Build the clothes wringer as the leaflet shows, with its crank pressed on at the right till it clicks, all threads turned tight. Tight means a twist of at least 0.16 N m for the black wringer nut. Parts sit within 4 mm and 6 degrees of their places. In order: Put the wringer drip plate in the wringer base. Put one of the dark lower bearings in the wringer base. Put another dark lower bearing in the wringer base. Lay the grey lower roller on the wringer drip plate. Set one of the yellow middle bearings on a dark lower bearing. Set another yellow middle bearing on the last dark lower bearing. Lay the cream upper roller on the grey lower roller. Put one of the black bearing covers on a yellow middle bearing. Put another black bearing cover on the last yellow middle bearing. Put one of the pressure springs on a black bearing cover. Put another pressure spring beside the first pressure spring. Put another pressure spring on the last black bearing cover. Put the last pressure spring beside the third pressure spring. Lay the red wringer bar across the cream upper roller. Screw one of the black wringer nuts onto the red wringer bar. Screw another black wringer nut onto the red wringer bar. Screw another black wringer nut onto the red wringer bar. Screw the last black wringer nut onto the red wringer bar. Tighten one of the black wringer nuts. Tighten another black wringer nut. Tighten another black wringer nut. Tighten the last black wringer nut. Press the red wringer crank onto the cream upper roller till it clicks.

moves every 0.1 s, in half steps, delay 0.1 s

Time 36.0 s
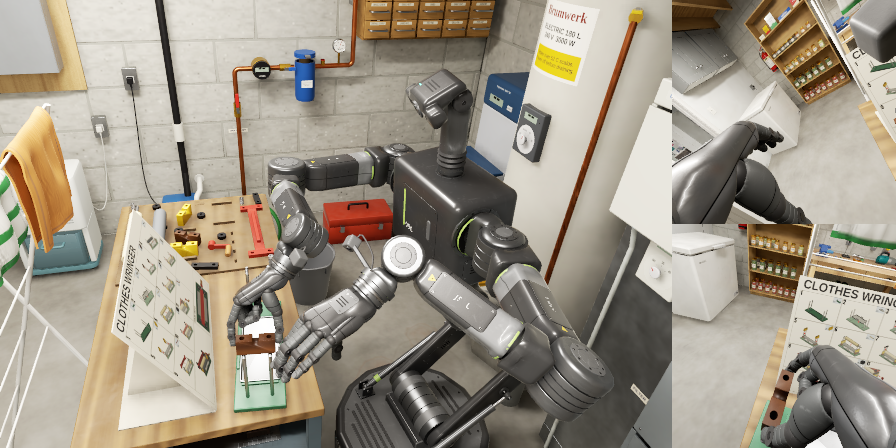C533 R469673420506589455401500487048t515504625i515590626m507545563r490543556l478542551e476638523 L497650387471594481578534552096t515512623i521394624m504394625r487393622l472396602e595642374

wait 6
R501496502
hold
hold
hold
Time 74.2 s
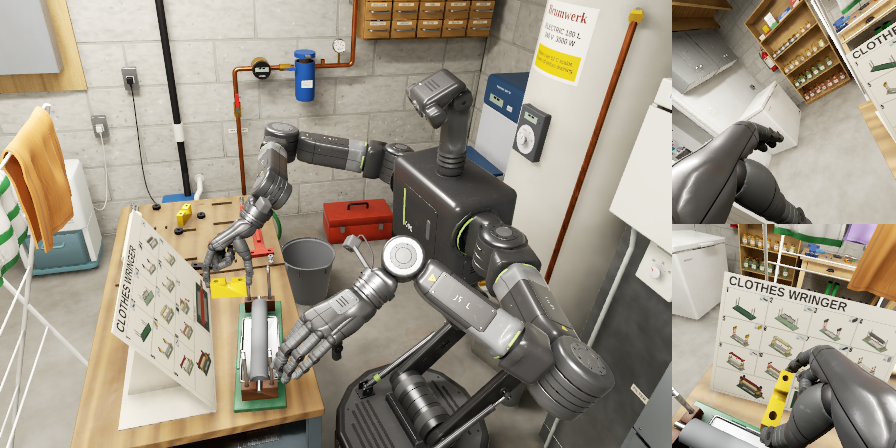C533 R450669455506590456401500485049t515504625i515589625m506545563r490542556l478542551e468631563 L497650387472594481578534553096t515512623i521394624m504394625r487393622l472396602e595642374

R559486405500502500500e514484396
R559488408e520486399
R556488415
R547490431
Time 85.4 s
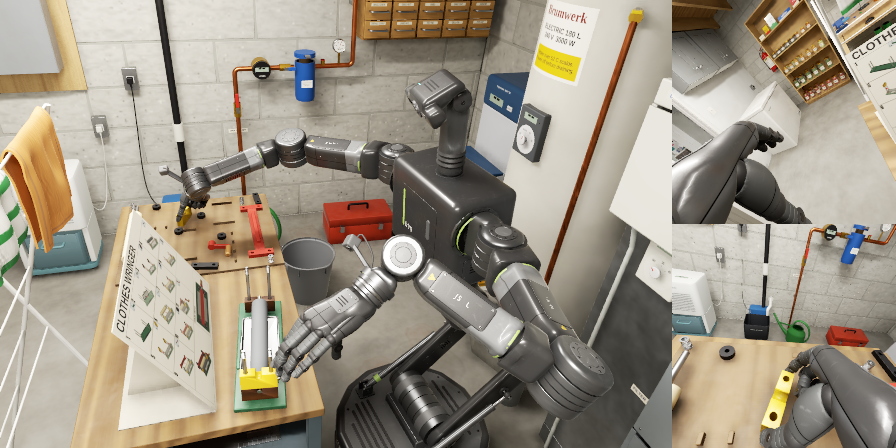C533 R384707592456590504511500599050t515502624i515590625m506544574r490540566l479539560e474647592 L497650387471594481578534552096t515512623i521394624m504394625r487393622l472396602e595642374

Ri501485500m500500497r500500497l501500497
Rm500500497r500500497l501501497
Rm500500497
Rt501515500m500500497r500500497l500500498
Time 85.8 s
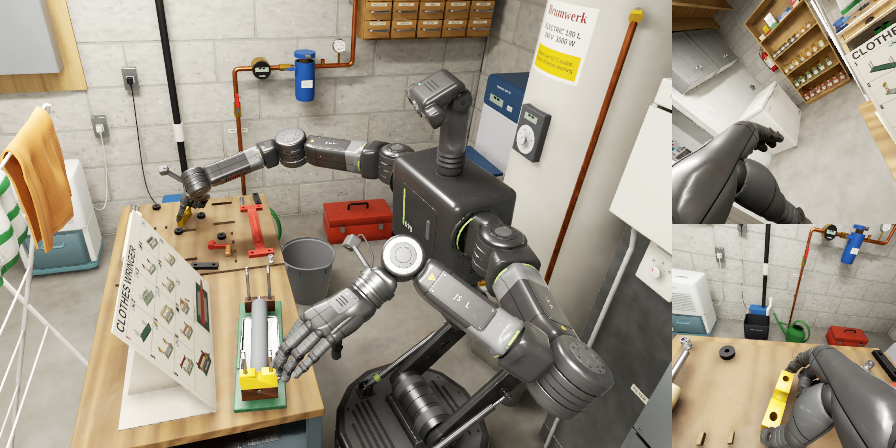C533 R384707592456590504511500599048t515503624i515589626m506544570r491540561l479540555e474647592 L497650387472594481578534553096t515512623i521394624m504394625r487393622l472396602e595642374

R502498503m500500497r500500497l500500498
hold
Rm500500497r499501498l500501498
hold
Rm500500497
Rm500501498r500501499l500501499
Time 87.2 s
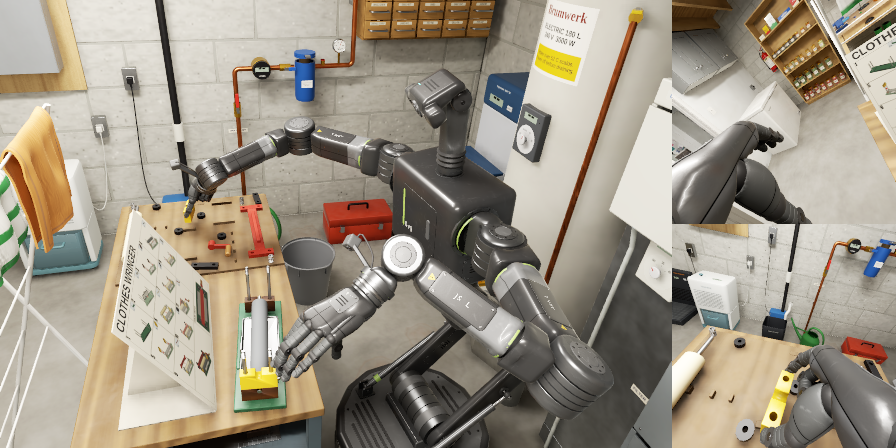C533 R394695580456589495487499599049t515503624i515589626m506545563r490543556l478541551e480642603 L497650387471594481578534552096t515512623i521394624m504394625r487393622l472396602e595642374

R567468414499454498500
R566468415500454500500
R566468415500454500500e518484522
R566470415499454498500
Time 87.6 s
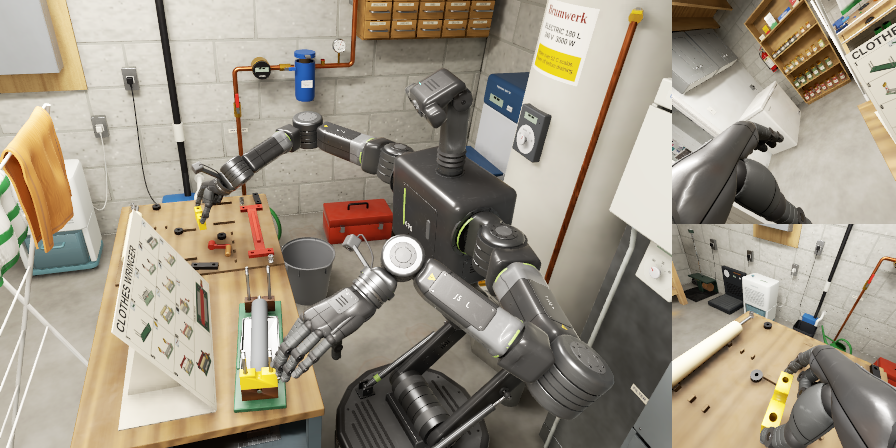C533 R407689562460590481456499590049t515503624i515589626m506545563r490543556l478541551e485640610 L497650387472594481578534553096t515512623i521394624m504394625r487393622l472396602e595642374

R566468415499454498500
R566468415500454500500
R564468417500454500500
R565468414499454498500
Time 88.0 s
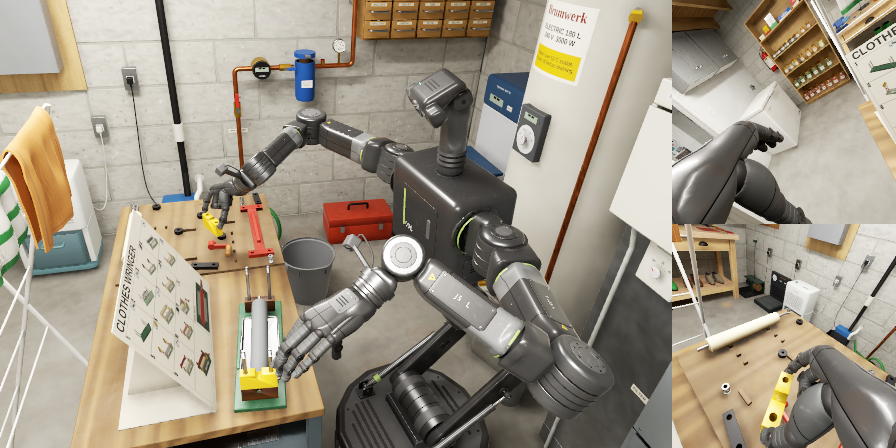C533 R421683544468590469429499571049t515503624i515589626m506545563r490543556l478541551e487638612 L497650387472594481578534552096t515512623i521394624m504394625r487393622l472396602e595642374

R563468415499454498500e494486490
R565468414500454500500e492480491
R563468415500454500500e489480481
R565468414499454498500e487482482
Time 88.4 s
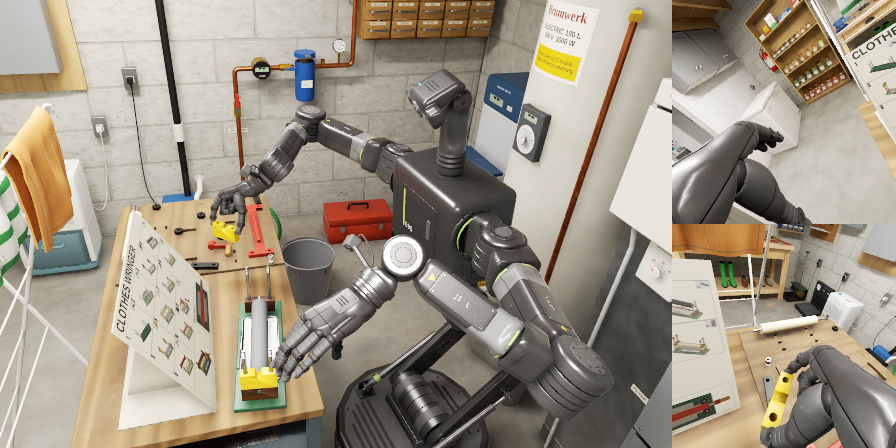C533 R435677526480590461410499544049t515503624i515589626m506545563r490543556l478541551e486635611 L497650387472594481578534552096t515512623i521394624m504394625r487393622l472396602e595642374

R563466415497454499500
R565470414499454498500
R561470416500456500500
R559470417500456500500
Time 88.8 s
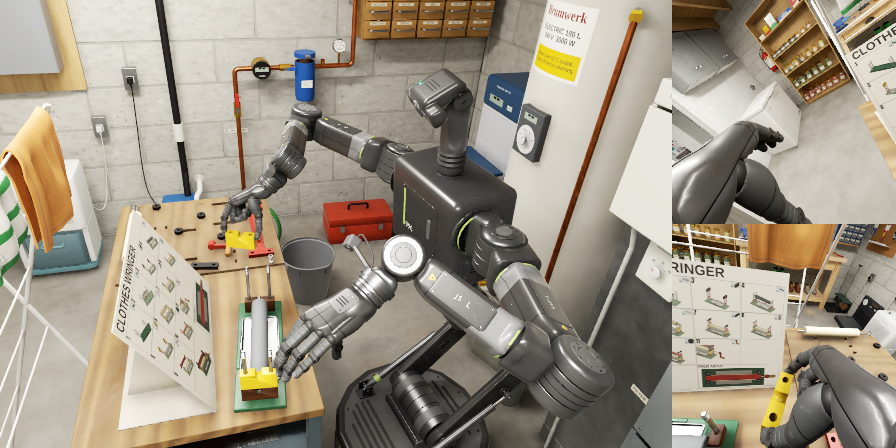C533 R450670505496590457400500510049t515503624i515589626m506545563r490543556l478541551e481631603 L497650387472594481578534553096t515512623i521394624m504394625r487393622l472396602e595642374

R553474430498462501500e482482467
R540478447497472499500e491482473
R525484468499482498500
R512492488
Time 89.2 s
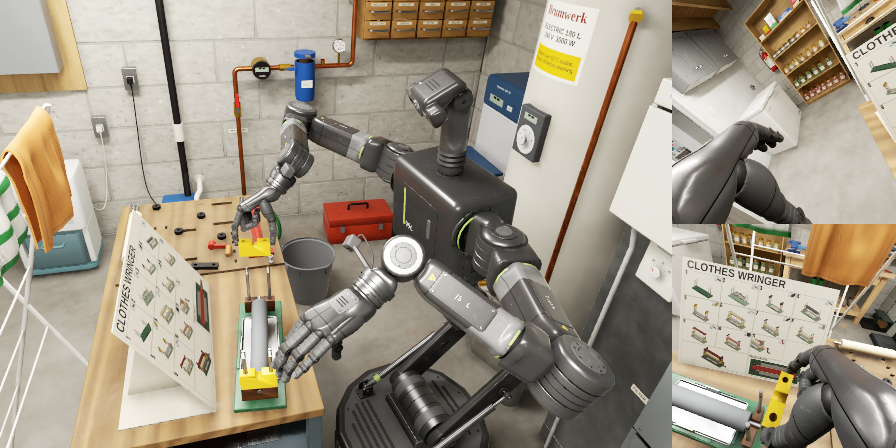C533 R458666494505590456401500489049t515503624i515589626m506545563r490543556l478541551e479628598 L497650387471594481578534553096t515512623i521394624m504394625r487393622l472396602e595642374

hold
hold
hold
hold
hold
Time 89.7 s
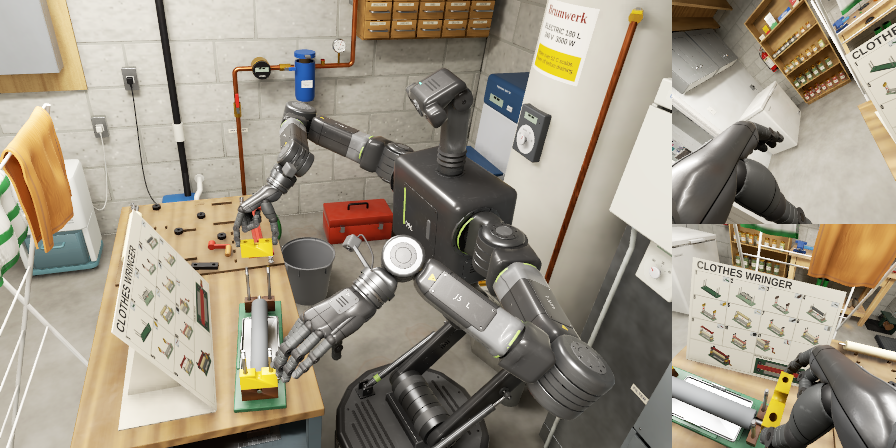C533 R459666493506590456401500487049t515503624i515589626m506545563r490543556l478541551e478627597 L497650387471594481578534553096t515512623i521394624m504394625r487393622l472396602e595642374

R502504485
R502510468499500503500
R502514466
R502516476
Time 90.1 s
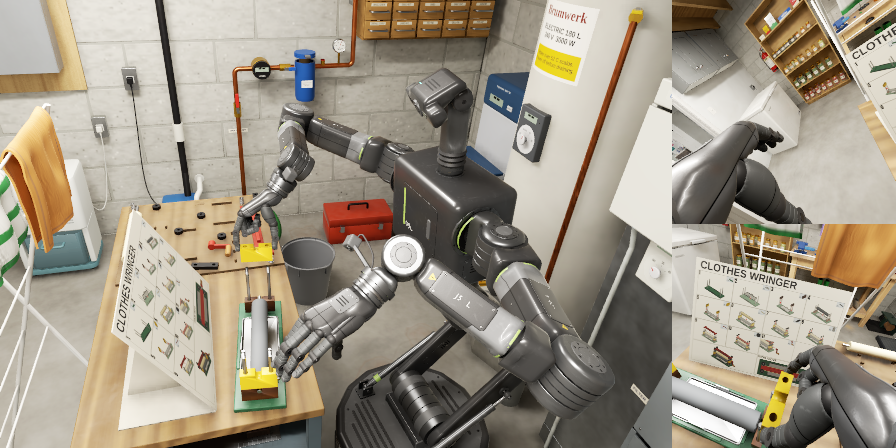C533 R459667489505590456401499487049t515503624i515589626m506545563r490543556l478541551e476628594 L497650387471594481578534553096t515512623i521394624m504394625r487393622l472396602e595642374

R503516489
R502514499
R502512503
R500512504
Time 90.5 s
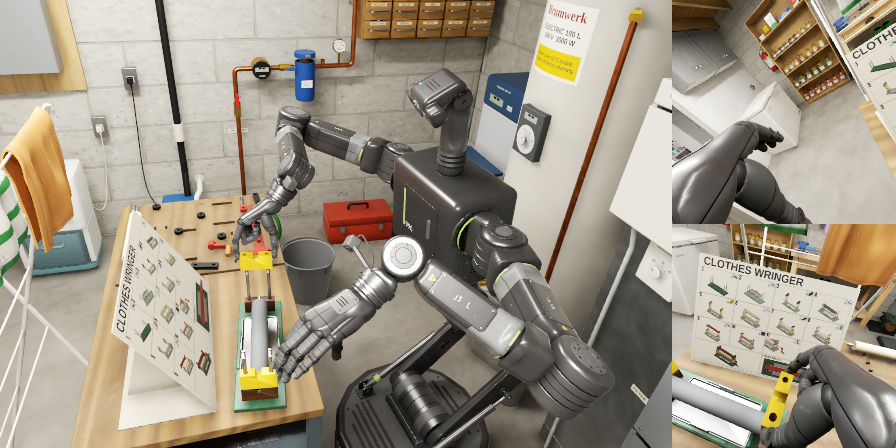C533 R460671486505590456401499487049t516503625i515589626m506545563r490543556l478541551e475629590 L497650387471594481578534553096t515512623i521394624m504394625r487393622l472396602e595642374

hold
R501502502
R501498502
hold
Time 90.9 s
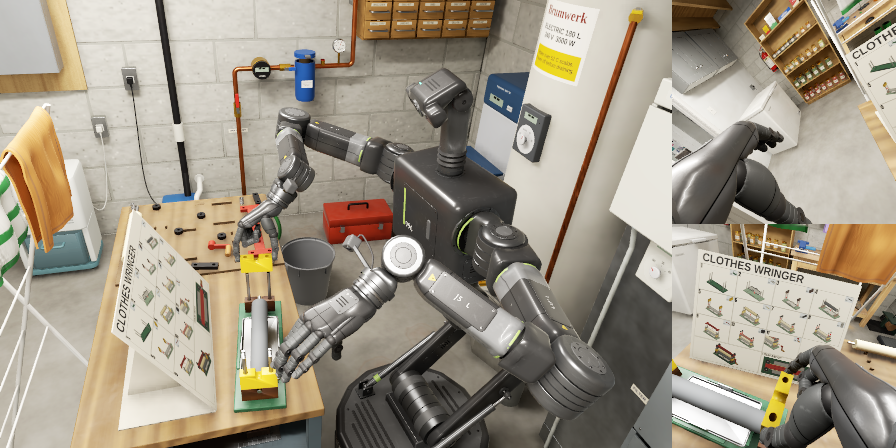C533 R460673487505590456401499487049t515503624i515589626m506545563r490543556l478541551e475630590 L497650387471594481578534553096t515512623i521394624m504394625r487393622l472396602e595642374

hold
hold
R501518502
R501540502
R499562503e496526500
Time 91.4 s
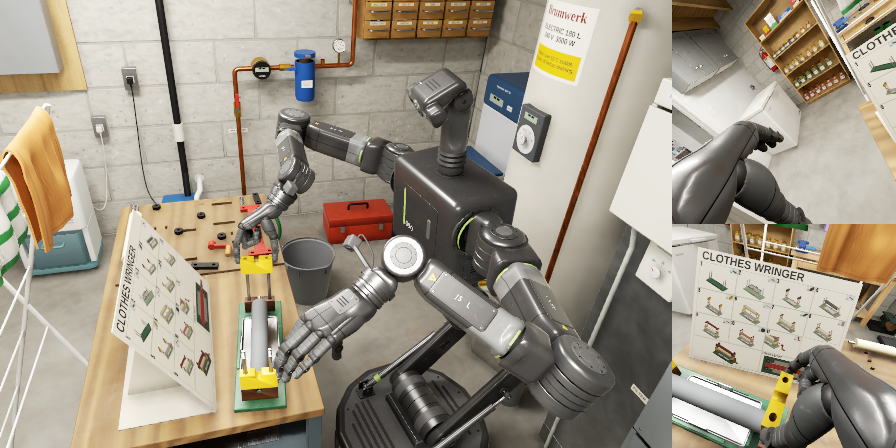C533 R460676486505590456401499487049t516503624i515589626m506545563r490543556l478541551e474632590 L497650387471594481578534553096t515512623i521394624m504394625r487393622l472396602e595642374

R500576504e495530496
R500582504t498515500
R501576502
R501562502t498515500i500488500
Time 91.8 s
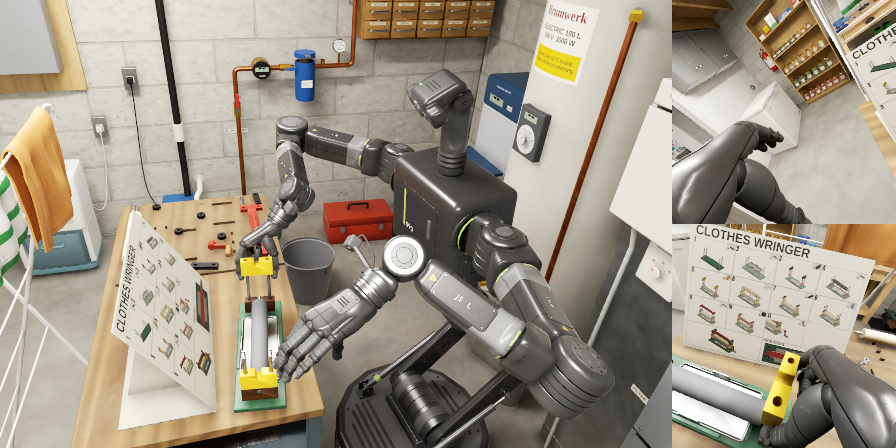C533 R459688487505590456401499487043t516506624i515584626m506545563r490543556l478541551e474637590 L497650387471594481578534553096t515512623i521394624m504394625r487393622l472396602e595642374

R503546501t499510500i500493500
R502522499t502500500i501501500
R502510499t503496500i501504500
Rt502495500i500505500
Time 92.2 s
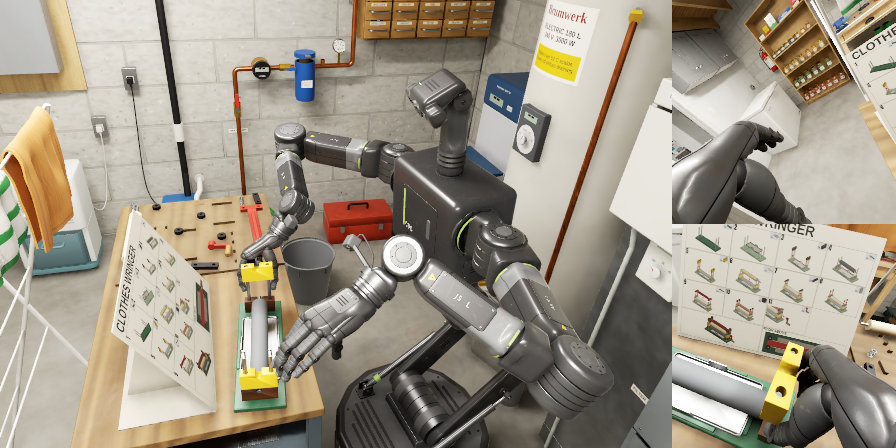C533 R459696487505590456401499487039t514509625i515581626m506545563r490543556l478541551e473642589 L497650387471594481578534552096t515512623i521394624m504394625r487393622l472396602e595642374

Rt502495500i500505500
Rt501496500i500504500
R501498502t501493500i500508500m500500502r500499501l500499501
Rt501488500i500512500m500499505r500497503l500499504
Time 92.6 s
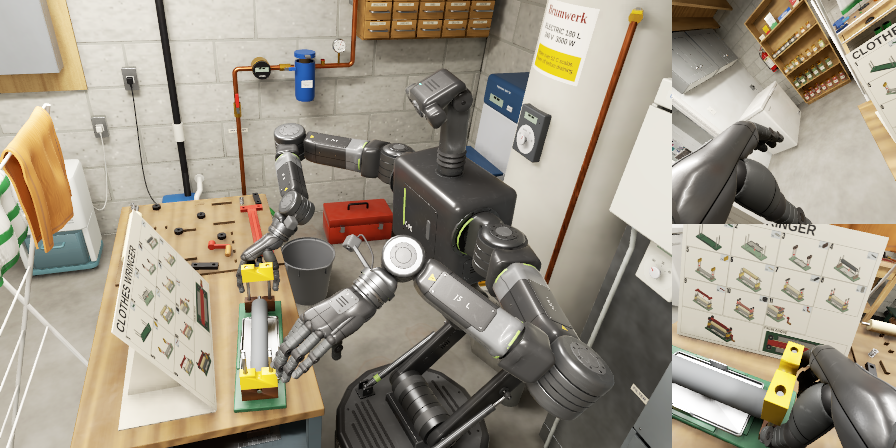C533 R460697487505590456401499487048t515503625i515587626m506545563r490543556l478541551e473643589 L497650387471594481578534553096t515512623i521394624m504394625r487393622l472396602e595642374

Rt500487499m500500506r500498506l500499503
Rt500491498m500500506r500499504l501499506
Rm500500506r500500503
R501486502t500506502i500495501r500500504l501499504
